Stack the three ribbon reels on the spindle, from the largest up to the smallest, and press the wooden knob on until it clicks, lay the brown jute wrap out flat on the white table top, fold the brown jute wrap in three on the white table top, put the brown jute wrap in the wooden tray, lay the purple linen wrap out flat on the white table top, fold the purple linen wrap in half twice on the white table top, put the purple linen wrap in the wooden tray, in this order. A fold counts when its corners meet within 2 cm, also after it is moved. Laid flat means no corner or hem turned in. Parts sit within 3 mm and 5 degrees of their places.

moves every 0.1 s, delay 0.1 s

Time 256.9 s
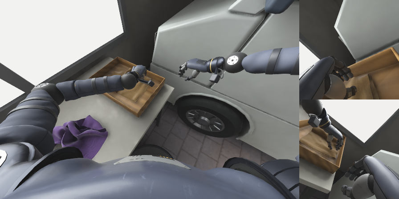C558 R548598349479596518427472563020t515529625i521564626m504564626r488565622l472567609e622519276 L492621369510591539477540411020t515471624i521436625m504436626r488435622l472433609e403580305 E503558

L500509500
hold
Lt501501500
hold
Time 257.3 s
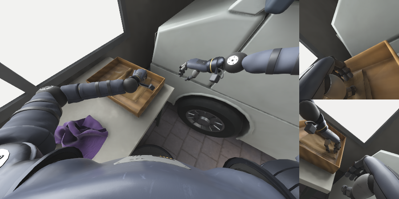C558 R548598350479596518427472563020t515529625i521564626m504564626r488565622l472567609e622519276 L492625369511591539478541411019t515470624i521436625m504436626r488435622l472433609e404582304 E503558

L500502499
L505501493
L511501486t501502501
L514501482t501503501
L514501482
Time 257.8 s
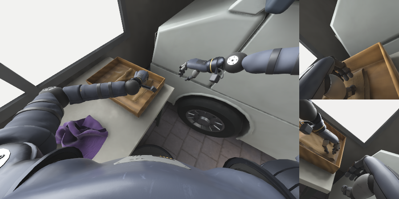C558 R548598349479596518427472563020t515529625i521564626m504564626r488565622l472567609e622519276 L495625365510591539478541411018t515469624i521436625m504436626r488435622l472433609e406583304 E503558

L514501482t501504501e510504504
L513499483t501505501
L510488487
L506475492
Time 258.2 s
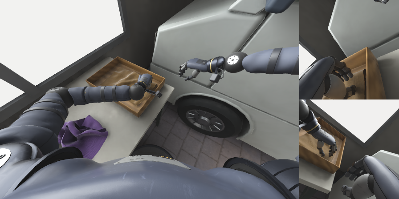C558 R548598349479596518427472563020t515529625i521564626m504564626r488565622l472567609e622519276 L501624358510591539478541411020t515471624i521436625m504436626r488435622l472433609e409585305 E503558

L501460496t500501500
L495453497t499498500e495476509
L480457492
L465465485
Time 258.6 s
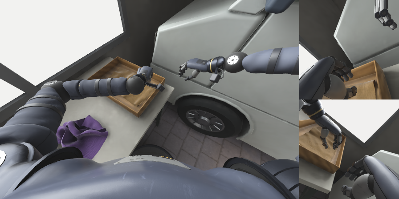C558 R548598349479596518427472563020t515529625i521564626m504564626r488565622l472567609e622519276 L500607355511591540478541412021t515472625i521436625m504436626r488435622l472433609e409579308 E503558

L458470482
L459471483
L467476486e470478481
L477483489
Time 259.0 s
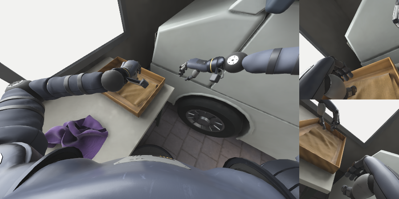C558 R548598349479596518427472563020t515529625i521564626m504564626r488565622l472567609e623519276 L483594348511591540478541412020t515471625i521436625m504436626r488435622l472433609e394571301 E503558

L488491494
hold
hold
L500500501
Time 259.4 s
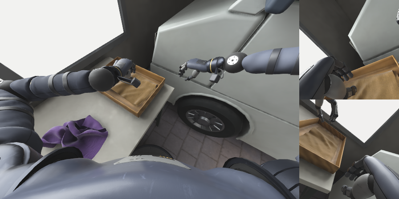C558 R548598349479596518427472563020t515529625i521564626m504564626r488565622l472567609e622519276 L478591346511591539478541411020t515471625i521436625m504436626r488435622l472433609e387566297 E503558

R500499500
R500495500e500496500 L500495500e501496501
R500489500e500489500 L500488500e501489501
R500482500e500482500 L500481500e501482501
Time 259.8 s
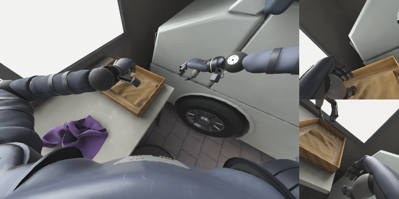C558 R548598349479596518427472563020t515529625i521564626m504564626r488565622l472567609e622519276 L478590346510591539478541411020t515471625i521436625m504436626r488435622l472433609e387567297 E503558

R500476499e500477499 L500476500e501479501
R500474499e500476499 L500475499e501477501
R500477500e500477500 L500478499e501477501
R500479500e500479500 L500479500e501479501
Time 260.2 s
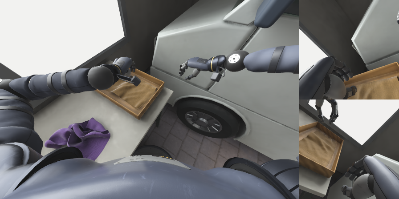C558 R548596349479596518427472563020t515529625i521564626m504564626r488565622l472567609e622519275 L478589346510591539478541411020t515471625i521436625m504436626r488435622l472433609e387567297 E503558

R500481500e500481500 L500481501e501481500
R500481500e500481500 L500481500e500481500
R500482500e500481501 L500482499e500481500
R500481500e500481501 L500481500e500481500
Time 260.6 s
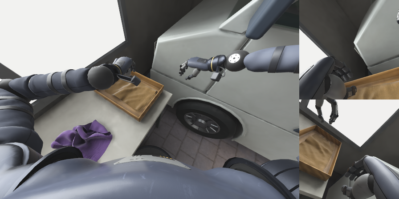C558 R548596349479596518427472563020t515529625i521564626m504564626r488565622l472567609e622519275 L478589346510591539478541411020t515471625i521436625m504436626r488435622l472433609e387566297 E503558

R500484500e500483502 L500484500e500482499
R500491500e500489502 L500491500e500487499
hold
hold
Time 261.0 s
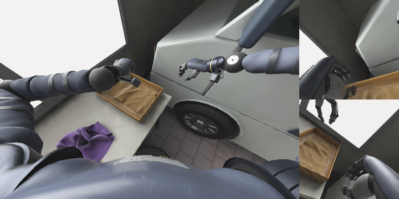C558 R548598350479596518427472563020t515529625i521564626m504564626r488565622l472567609e622519276 L478591346510591539478541411020t515471625i521436625m504436626r488435622l472433609e387566297 E503558

hold
hold
hold
B499500502
B496500508
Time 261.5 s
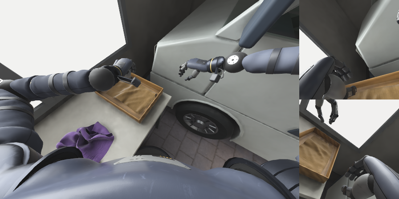C558 R548598350479596518427472563020t515529625i521564626m504564626r488565622l472567609e622518276 L478590346510591539478541411020t515471625i521436625m504436626r488435622l472433609e387566297 E503558

B493500518
B489500529
R498499499 L498499498 B485499538
R498499499 B481499546
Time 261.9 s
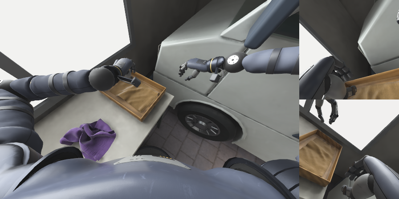C558 R548598349479596518427472563020t515529625i521564626m504564626r488565622l472567609e622518276 L478590346510591539478540411020t515471625i521436625m504436626r488435622l472433609e387566297 E503558

R498499499 L498499499 B478499553
R499499499 B475499559
L500500499500499500500 B473498565
B471498571
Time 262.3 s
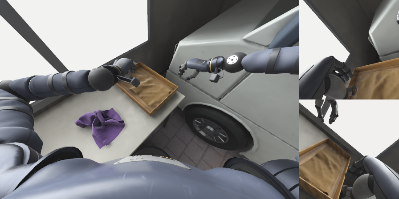C558 R548598350479596518427473563020t515529625i521564626m504564626r488565622l472567609e622518276 L478590346510591539478541411020t515471625i521436625m504436626r488435622l472433609e387566296 E503558

L499499499 B470498574
L499499499 B469498576
B468498578
B467497579
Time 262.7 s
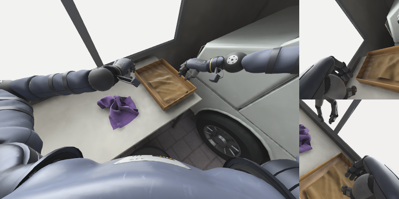C558 R548598350479596518427473563020t515529625i521564626m504564626r488565622l472567609e622518276 L478590346510591539478540411020t515471625i521436625m504436626r488435622l472433609e387566297 E503558

R500499499 B468497579
B469497576
R500500500 B470498571
B471498567
